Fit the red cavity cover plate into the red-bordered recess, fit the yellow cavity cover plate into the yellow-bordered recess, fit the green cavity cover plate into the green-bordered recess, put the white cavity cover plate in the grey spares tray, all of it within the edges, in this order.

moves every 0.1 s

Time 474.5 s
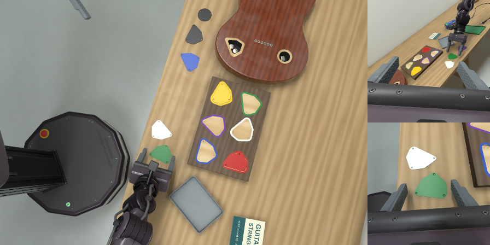C581 R483743262517575563596500473081e447652157 L457667347555529422419539457110e338640390

R499503500
hold
hold
hold
R500502499
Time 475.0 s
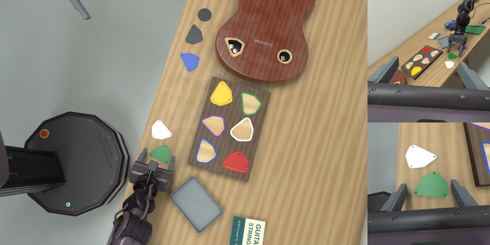C581 R483744262518575563596500473081e447653157 L457667347555529422419540457110e338640390

R501504500
R501505500
R501505500 L499499499
R499504500
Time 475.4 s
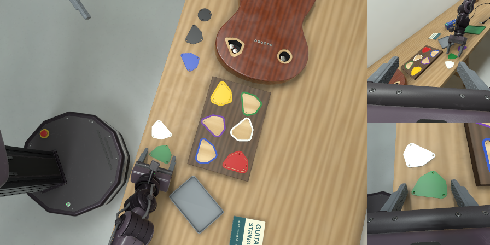C581 R483746262518575563596500473081e447654158 L457667347555529422419539457110e338640390

R499502500
hold
hold
R500500499500500500485
hold
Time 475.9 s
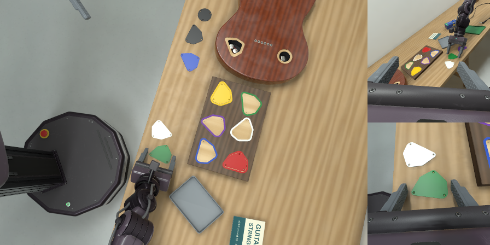C581 R483747262518575563596500473080e448654158 L457667347555529422419540457110e338640390

hold
hold
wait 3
R499497500
R499493500
